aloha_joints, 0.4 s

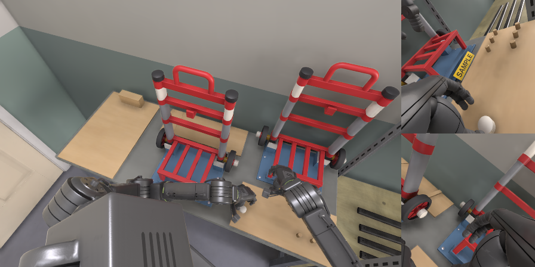R joints 56 49 -63 121 48 -65 46, 496 -98 198, 2 14 -99, 91 41 8, 41, tips 13 12 105, 20 66 106, 5 66 105, -8 33 56, -18 33 50. L joints 21 12 -54 111 10 -78 38, 414 -63 67, -6 -13 -99, -91 42 0, 39, tips 12 -13 105, 20 -65 105, 6 -65 105, -8 -34 56, -18 -32 50. Torso joints 692. Base. Camera 128 -75 890, 45 34 -83, 61 -79 0
[0.374, 0.214, -0.946, 1.941, 0.181, -1.361, 0.663, 0.48, 0.012, -0.013, 0.105, 0.020, -0.065, 0.105, 0.006, -0.065, 0.105, -0.008, -0.034, 0.056, -0.018, -0.032, 0.050, 0.979, 0.850, -1.103, 2.109, 0.839, -1.143, 0.799, 0.51, 0.013, 0.012, 0.105, 0.020, 0.066, 0.106, 0.005, 0.066, 0.105, -0.008, 0.033, 0.056, -0.018, 0.033, 0.050, 0.692, 0.000, 0.000, 0.000]

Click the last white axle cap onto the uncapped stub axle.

[0.347, 0.216, -0.961, 1.883, 0.155, -1.285, 0.663, 0.48, 0.013, -0.013, 0.105, 0.020, -0.064, 0.106, 0.006, -0.065, 0.105, -0.008, -0.034, 0.056, -0.018, -0.032, 0.050, 0.979, 0.850, -1.103, 2.109, 0.839, -1.143, 0.799, 0.50, 0.013, 0.012, 0.105, 0.020, 0.066, 0.106, 0.005, 0.066, 0.105, -0.008, 0.033, 0.055, -0.018, 0.033, 0.050, 0.692, 0.000, 0.000, 0.000]
